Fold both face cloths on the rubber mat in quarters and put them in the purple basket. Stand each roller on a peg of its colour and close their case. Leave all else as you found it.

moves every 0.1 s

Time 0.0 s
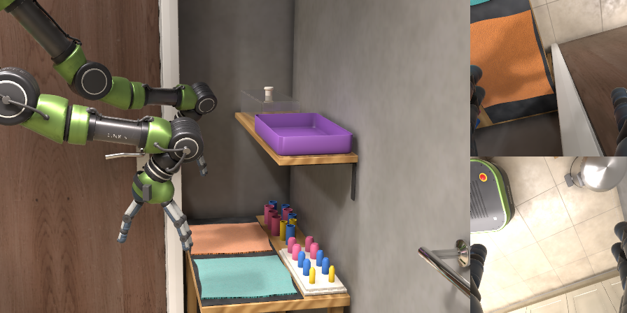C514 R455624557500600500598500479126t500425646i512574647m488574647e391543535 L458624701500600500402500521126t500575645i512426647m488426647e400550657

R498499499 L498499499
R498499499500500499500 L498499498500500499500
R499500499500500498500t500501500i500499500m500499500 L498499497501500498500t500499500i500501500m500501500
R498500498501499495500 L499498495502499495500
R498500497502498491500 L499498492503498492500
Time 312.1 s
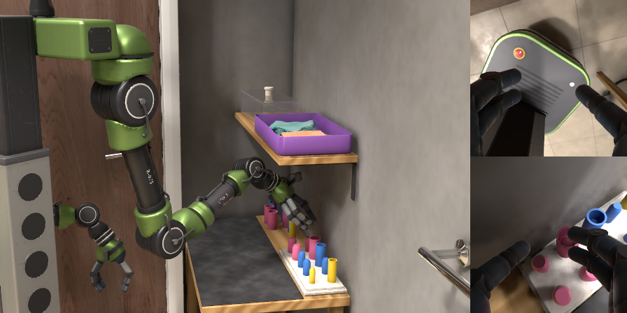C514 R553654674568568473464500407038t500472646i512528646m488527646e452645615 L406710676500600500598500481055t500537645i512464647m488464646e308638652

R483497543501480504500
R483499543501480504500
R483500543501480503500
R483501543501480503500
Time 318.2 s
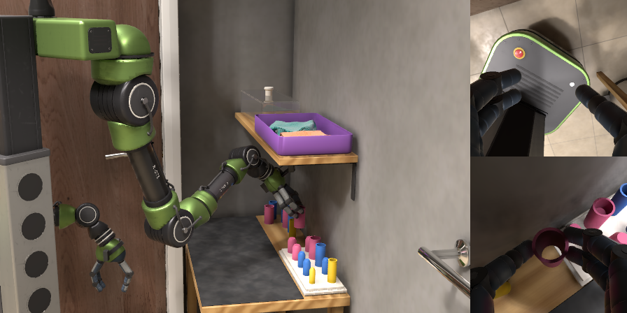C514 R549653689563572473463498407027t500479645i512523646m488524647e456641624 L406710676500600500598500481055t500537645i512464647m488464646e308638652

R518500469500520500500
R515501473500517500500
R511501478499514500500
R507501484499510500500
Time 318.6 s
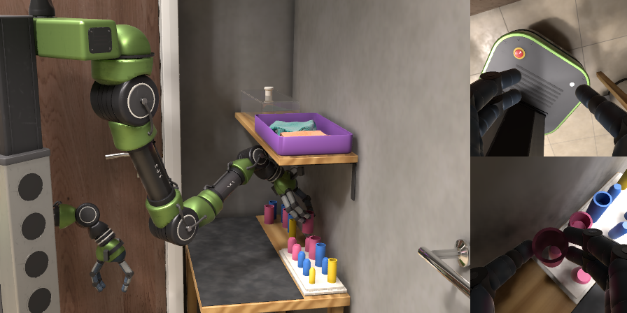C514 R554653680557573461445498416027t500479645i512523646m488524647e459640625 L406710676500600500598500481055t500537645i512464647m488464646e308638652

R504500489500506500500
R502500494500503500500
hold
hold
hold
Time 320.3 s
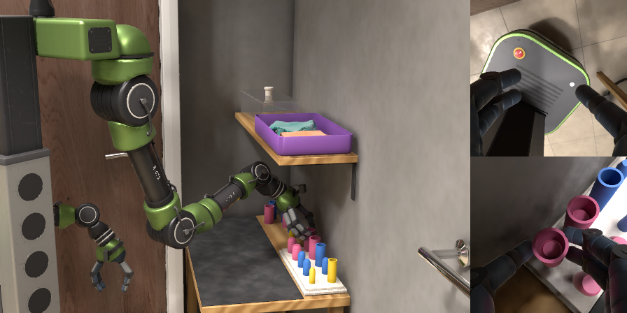C514 R555666677555573460442499419027t500479645i512523646m488524647e457641623 L406710676500600500598500481055t500537645i512464647m488464646e308638652

hold
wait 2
Rt500506498i500495498m500494498
Rt500502500i500498500m500498500
Rt500499500i500501500m500501500
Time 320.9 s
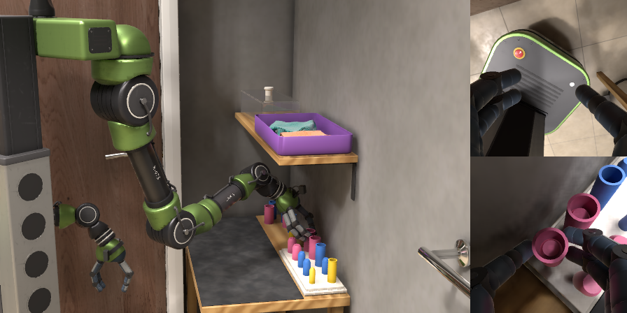C514 R555667677555573460442499419028t500478645i512523646m488524647e457641623 L406710676500600500598500481055t500537645i512464647m488464646e308638652

Rt500498500i500502500m500502500
Rt500497500i500503500m500503500
Rt500496500i500504500m500504500
Rt500496500i500503500m500502500
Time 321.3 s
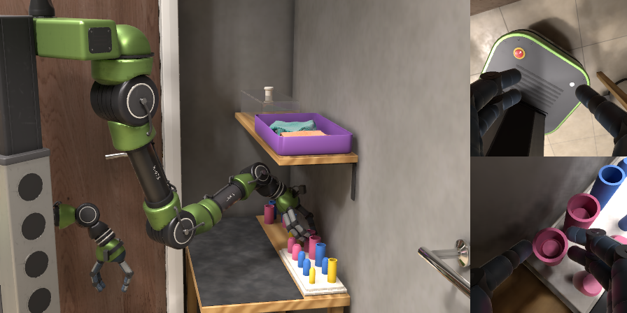C514 R555667677555573460442499419035t500474646i512526646m488527647e457641623 L406710676500600500598500481055t500537645i512464647m488464646e308638652

R500500499t500497500i500501500
Rt500498500
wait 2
R499497499
R499495500
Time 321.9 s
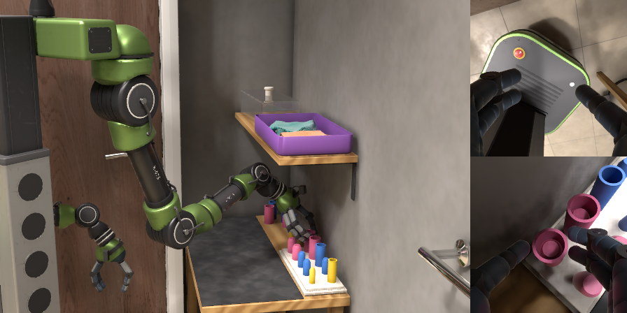C514 R555666677555573460442499419038t500472646i512527646m488528647e457641623 L406710676500600500598500481055t500537645i512464647m488464646e308638652

R499491500
R499487500
R499482499
R499478500
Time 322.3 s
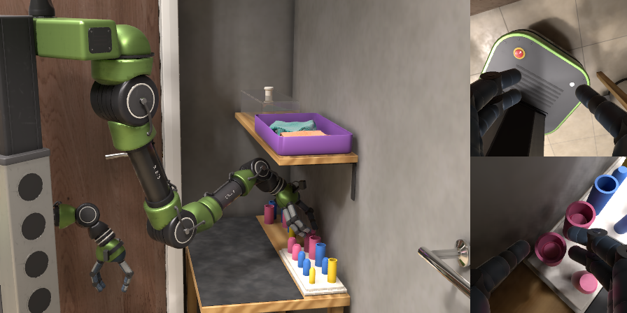C514 R555662677555573460442499419038t500472646i512527646m488528647e458641623 L406710676500600500598500481055t500537645i512464647m488464646e308638652

R499476503500497499500
R498476507500493499500m500499499
R495481512500488498500
R494486517500484498500t500501500m500499500
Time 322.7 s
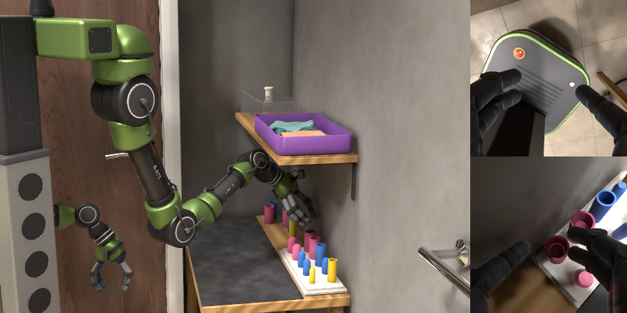C514 R554655681559572465450500414038t500472646i512527646m488527646e458641624 L406710676500600500598500481055t500537645i512464647m488464646e308638652

R493493521500480499500
R493496523501479500500
R493499524501478500500t500504499i500497499m500497499
R492500524501478500500t500501500i500501500m500499500
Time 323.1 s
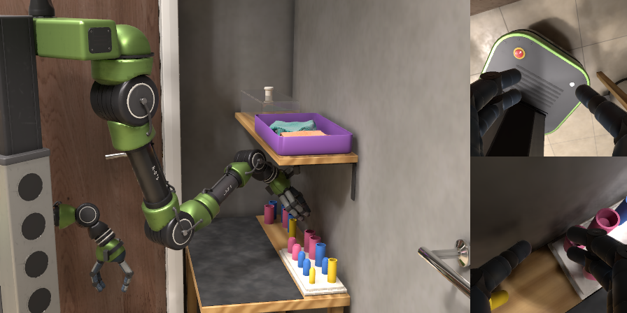C514 R552654689567572481472500404034t500474645i512526646m488525646e456642622 L406710676500600500598500481055t500537645i512464647m488464646e308638652

R492501524501477499500t500503499i500498500m500497499
R492502523501477499500t500500501m500499500
R493502523501478498500t500503500m500498500
R494503523500478498500t500500501m500500501
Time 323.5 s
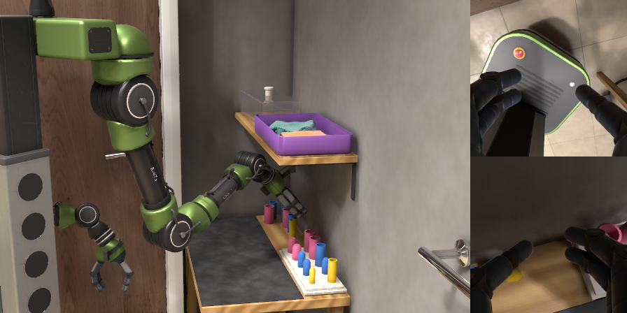C514 R550654698570571500499501400031t500476645i512525646m488524646e455643620 L406710676500600500598500481055t500537645i512464647m488464646e308638652

R494504524500478498500
R493505524501478497500t500499500
R493504523501478497500
R493505522501479497500
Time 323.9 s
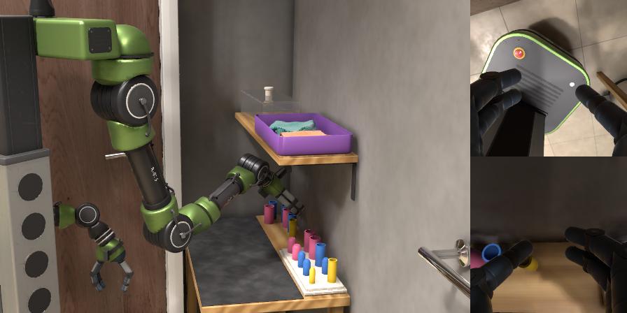C514 R548656707570569518525500403032t500475646i512525646m488524647e456643620 L406710676500600500598500481055t500537645i512464647m488464646e308638652

R494507521501480498500
R495509520501482498500
R496513517501484499500
R496518513501487499500
